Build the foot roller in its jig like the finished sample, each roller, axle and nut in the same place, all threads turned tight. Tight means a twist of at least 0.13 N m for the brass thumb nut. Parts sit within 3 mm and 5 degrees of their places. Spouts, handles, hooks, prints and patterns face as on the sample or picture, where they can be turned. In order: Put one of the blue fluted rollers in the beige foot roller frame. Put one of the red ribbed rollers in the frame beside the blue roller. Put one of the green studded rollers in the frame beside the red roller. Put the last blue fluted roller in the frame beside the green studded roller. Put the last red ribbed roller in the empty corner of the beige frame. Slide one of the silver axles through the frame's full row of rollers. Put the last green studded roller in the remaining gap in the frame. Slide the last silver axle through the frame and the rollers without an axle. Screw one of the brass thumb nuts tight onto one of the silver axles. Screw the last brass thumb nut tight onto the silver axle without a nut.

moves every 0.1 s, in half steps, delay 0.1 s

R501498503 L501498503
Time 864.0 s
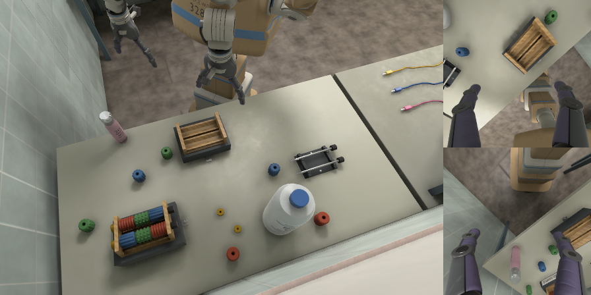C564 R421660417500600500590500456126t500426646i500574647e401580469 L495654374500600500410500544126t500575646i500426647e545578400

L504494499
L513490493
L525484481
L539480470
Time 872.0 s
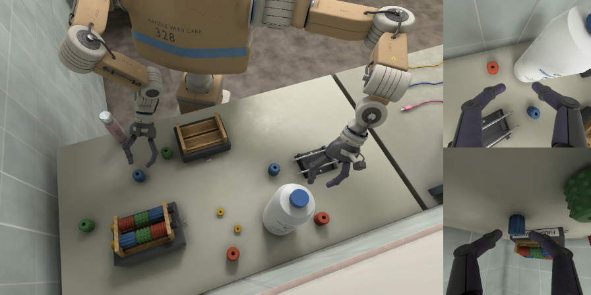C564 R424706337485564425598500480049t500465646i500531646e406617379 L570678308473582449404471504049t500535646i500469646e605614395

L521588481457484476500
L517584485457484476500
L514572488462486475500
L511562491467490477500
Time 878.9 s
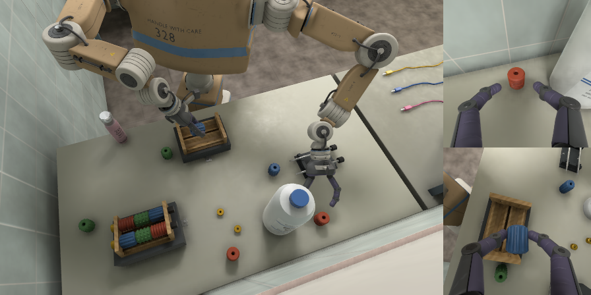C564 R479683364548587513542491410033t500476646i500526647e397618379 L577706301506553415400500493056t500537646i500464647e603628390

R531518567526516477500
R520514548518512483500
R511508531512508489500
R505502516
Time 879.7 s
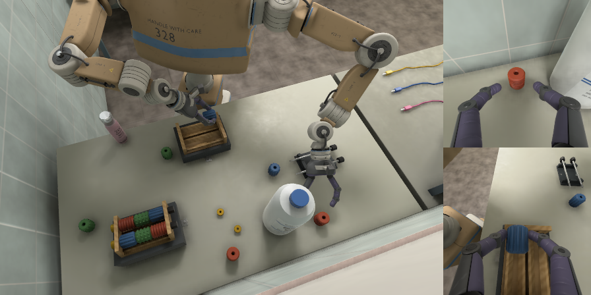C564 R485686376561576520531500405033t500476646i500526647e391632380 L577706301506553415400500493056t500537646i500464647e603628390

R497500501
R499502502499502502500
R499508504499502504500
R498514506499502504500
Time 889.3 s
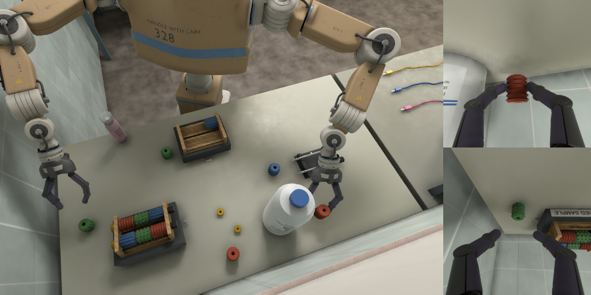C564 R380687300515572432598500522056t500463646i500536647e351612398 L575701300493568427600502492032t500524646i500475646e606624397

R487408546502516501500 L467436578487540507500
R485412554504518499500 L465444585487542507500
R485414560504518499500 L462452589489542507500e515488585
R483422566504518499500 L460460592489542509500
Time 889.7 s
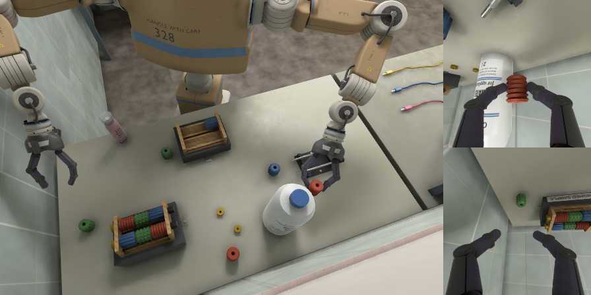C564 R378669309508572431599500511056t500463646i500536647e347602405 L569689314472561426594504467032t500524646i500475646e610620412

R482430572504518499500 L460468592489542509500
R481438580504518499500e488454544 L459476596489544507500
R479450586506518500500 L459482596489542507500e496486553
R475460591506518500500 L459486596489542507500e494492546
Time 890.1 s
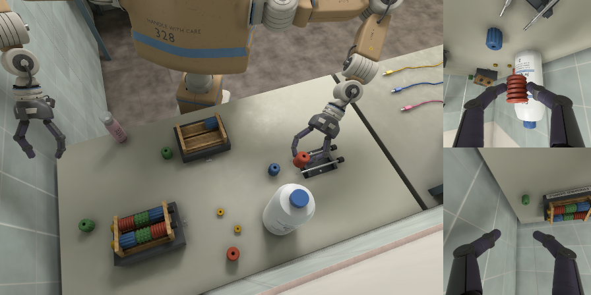C564 R374654325499574432600499497056t500463646i500536647e343593415 L559682335446553435579504439032t500524646i500475646e611617429

R475470593504518501500 L457490596489542507500
R479480586504516501500 L462494587489538507500
R481488574504514499500 L468496574492532506500
R485494554504510499500 L477498553494524505500
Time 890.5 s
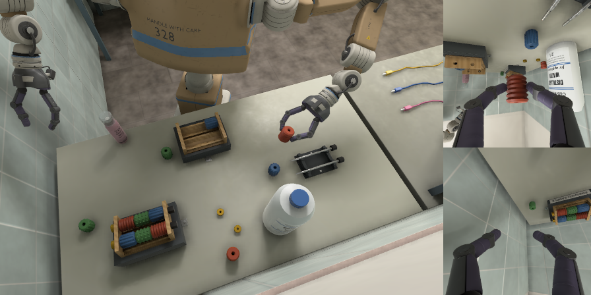C564 R369647344490575435599500485056t500463646i500536647e339589427 L550680355427545449558501418032t500524646i500475646e609614438

R490496537504506499500e500490519 L485498535497516503500
R496498520e505488510 L492498518
R498498508502502501500
L499498502
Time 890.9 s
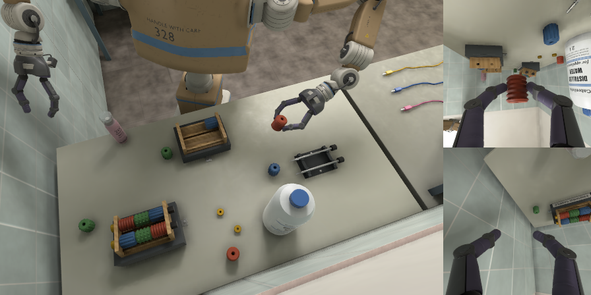C564 R367647352487576437598500480056t500463646i500536647e338587432 L546680363420542457547500412032t500524646i500475646e609613439

R499498502
hold
hold
hold
L499498502
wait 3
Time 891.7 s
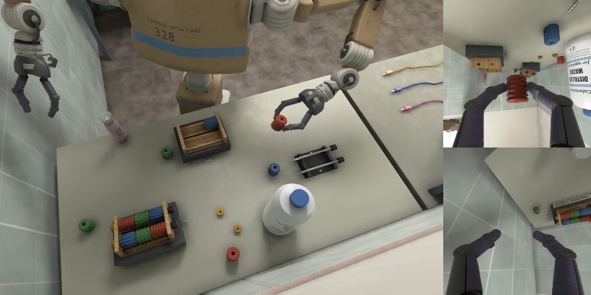C564 R367647352486577437598500479056t500463646i500536647e338587432 L546680363420542457547500412032t500524646i500475646e609613439

B500500506
B500500516
L501498503 B500500527
B501500537
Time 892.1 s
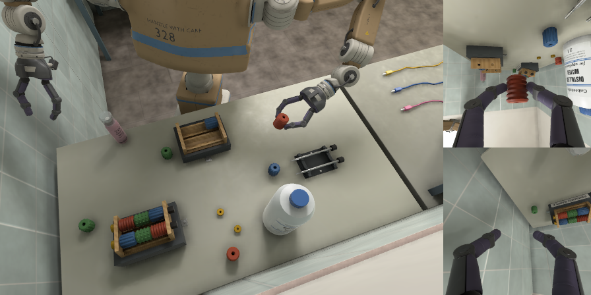C564 R370647349489577437598500482056t500463646i500536647e339587429 L549680366422542455550500413032t500524646i500475646e609613442

B501500548
B500499557
B500499565
B501500570
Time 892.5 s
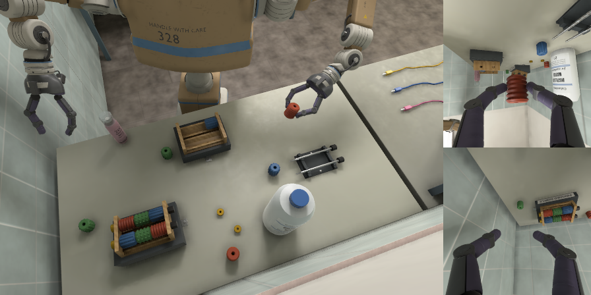C564 R386647334499577436600500498056t500463646i500536647e342587410 L560680378430542443563500422032t500524646i500475646e607613461

B501500573
B500500576
B500500576
B501499575
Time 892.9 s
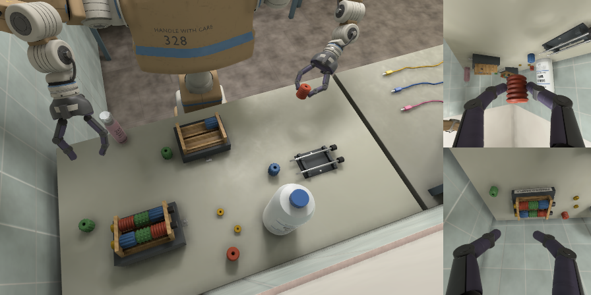C564 R412647318513577437598500521056t500463646i500536647e352587382 L572680400444542429579500439032t500524646i500475646e600613491

B501499574
B500500570
B500500563
B501499557
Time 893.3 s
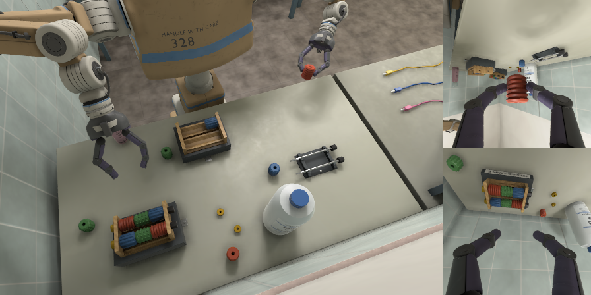C564 R441647308526577442591500541056t500463646i500536647e368587357 L578680423461542418590500457032t500524646i500475646e585613518

B501499548
B500500538
B500500525
B500500515
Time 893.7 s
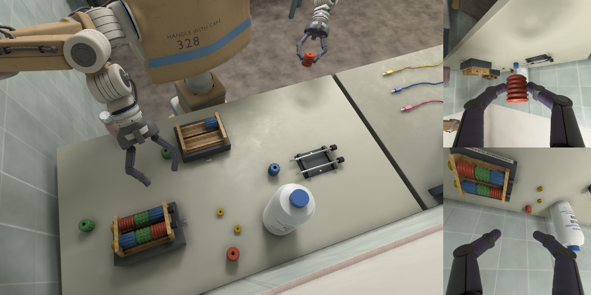C564 R459647305534577446585500553056t500463646i500536647e382587343 L580680437473542414595500470032t500524646i500475646e573613535

hold
hold
hold
hold
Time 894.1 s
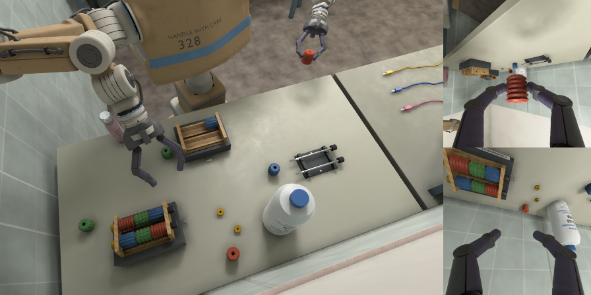C564 R461647305535577446584500555056t500463646i500536647e385587340 L580680439474542413596500471032t500524646i500475646e570613537

L498494493495504496500
L497492482490508491500
L495490469485514487500
L493486456479520481500
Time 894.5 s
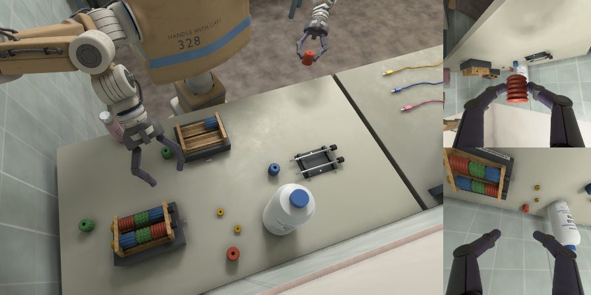C564 R461647305535577446584500555056t500463646i500536647e384587341 L580679436472539412594494467032t500524646i500475646e572614536

L490484444472524474500
L486482437467528471500
L483482436465530470500
L478484436465528470500
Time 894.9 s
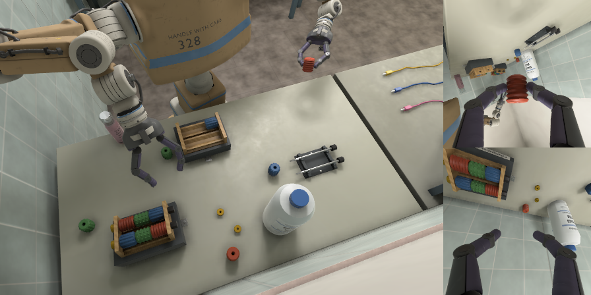C564 R461647305535577446584500555056t500463646i500536647e384587341 L578676423460527412582468453032t500524646i500475646e582619528

L471486438465528470500
L466488441467528471500
L462490440465530470500
L460490441467530471500
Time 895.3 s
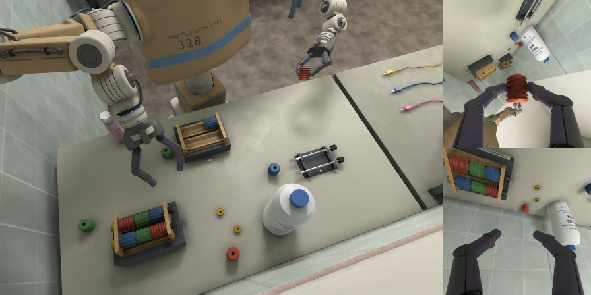C564 R461647305535577446584500555056t500463646i500536647e384587341 L571673409446515417560438449032t500524646i500475646e594623514

L457492442467528471500
L457492444465528470500
L454494446465528470500e524510411
L454494448467528471500
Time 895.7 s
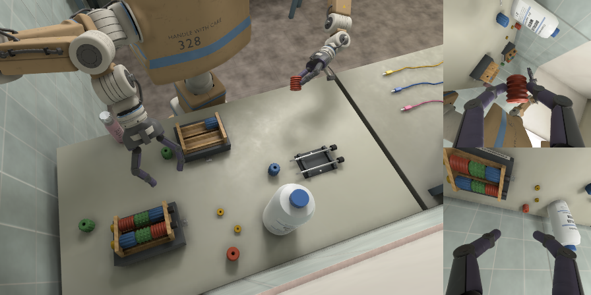C564 R461647305535577446584500555056t500463646i500536647e384587341 L560672395429508430529413460032t500524646i500475646e602628491

L451496449467528471500
L447496450467530471500
L446496452467528471500
L446498453467528471500
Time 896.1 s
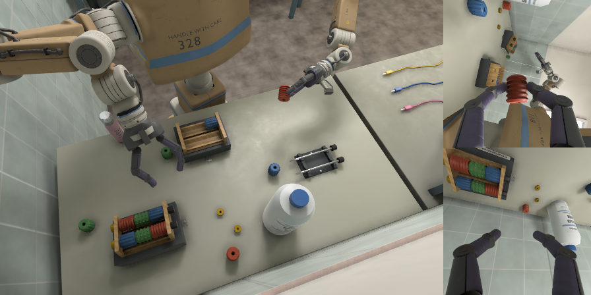C564 R461647305535577446584500554056t500463646i500536647e384587341 L550672385418510444504403477032t500524646i500475646e604629477

L445500455468528469500
L444500457468528469500
L442500459465530470500
L439502460465530470500
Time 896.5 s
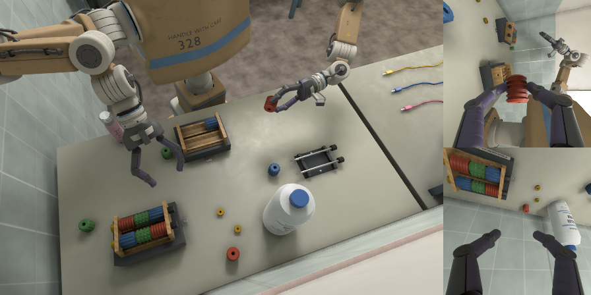C564 R461647305535577446584500554056t500463646i500536647e384587341 L538672375410518460479402505032t500524646i500475646e602627458

L438504464467528471500
L437504466467528471500
L436506469465528470500
L436508471466528468500
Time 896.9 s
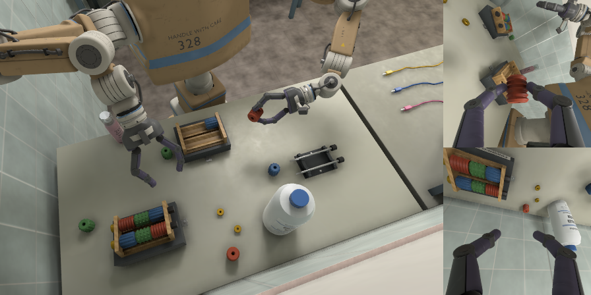C564 R461647305535577446584500554056t500463646i500536647e384587341 L524674367408530476463414536032t500524646i500475646e595622440

L436510476468528469500
L435512481467528471500
L435516488465530470500
L435518492465530470500
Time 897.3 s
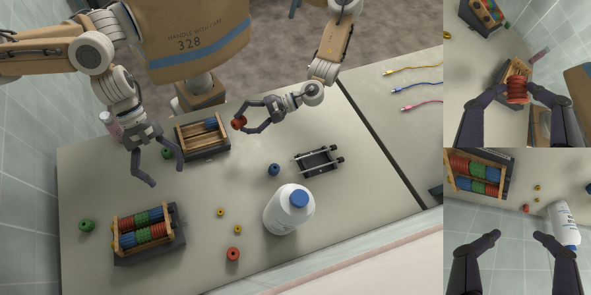C564 R461647304535577446584500554056t500463646i500536647e384587341 L508679361413548487457440568032t500524646i500475646e581613422

L435520498465530470500
L437522505467528471500e432460462
L444522510471524472500e433462466
L454518513474522477500
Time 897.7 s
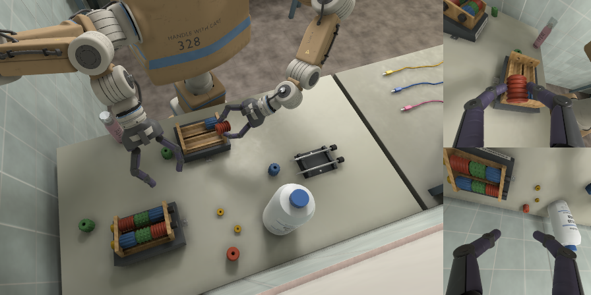C564 R461647304535577446584500554056t500463646i500536647e384587341 L496684361422562491463465586032t500524646i500475646e570607414

L469512511482516484500
L481506509490508491500
L490502505495504496500
hold
